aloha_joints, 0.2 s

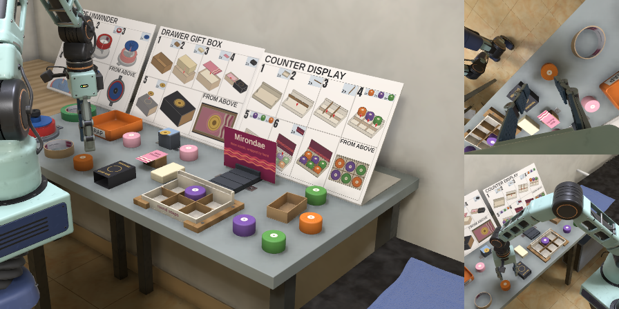R joints -49 38 -12 100 10 42 59, 418 325 92, 1 -1 -100, 44 90 -1, 64. Torso joints 373. Base. Camera -462 -1049 739, 66 64 -40, 70 -71 0
[-0.855, 0.670, -0.201, 1.754, 0.170, 0.736, 1.021, 0.46, 0.373, 0.000, 0.000, 0.000]

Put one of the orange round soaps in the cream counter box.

[-0.897, 0.715, -0.198, 1.702, 0.192, 0.737, 1.100, 0.46, 0.373, 0.000, 0.000, 0.000]
